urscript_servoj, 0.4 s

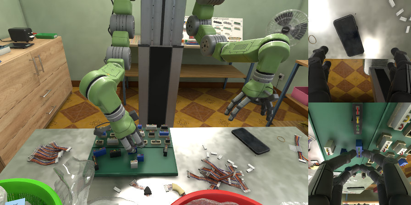R joints 3 19 21 59 155 132 -60, 554 -124 49, -9 39 -91, -97 -23 0, 8, tips 19 -13 146, 18 11 146, -18 6 146, -18 -6 146. L joints 15 -22 78 51 128 137 -157, 467 302 117, 0 0 -100, 0 -100 0, 126, tips 18 74 147, 18 -74 147, -18 -74 147, -18 74 147. Torso joints 697. Base. Camera 998 -104 490, -85 6 -51, 5 100 4
servoj([0.0509, 0.3281, 0.3649, 1.0363, 2.7092, 2.3096, -1.0448]) # right
rq_move(239) # right
set_thumb([0.019, -0.013, 0.146]) # right
set_index([0.018, 0.011, 0.146]) # right
set_middle([-0.018, 0.006, 0.146]) # right
set_ring([-0.018, -0.006, 0.146]) # right
servoj([0.2636, -0.3821, 1.3594, 0.8952, 2.2398, 2.3881, -2.7360]) # left
rq_move(0) # left
set_thumb([0.018, 0.074, 0.147]) # left
set_index([0.018, -0.074, 0.147]) # left
set_middle([-0.018, -0.074, 0.147]) # left
set_ring([-0.018, 0.074, 0.147]) # left
set_torso([0.697])
set_base([0.000, 0.000, 0.0000])

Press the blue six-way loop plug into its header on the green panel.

rq_move(255) # right
set_thumb([0.019, 0.013, 0.131]) # right
set_index([0.018, -0.025, 0.123]) # right
set_middle([-0.018, -0.031, 0.120]) # right
set_ring([-0.018, 0.031, 0.120]) # right
set_base([0.000, 0.000, 0.0001])
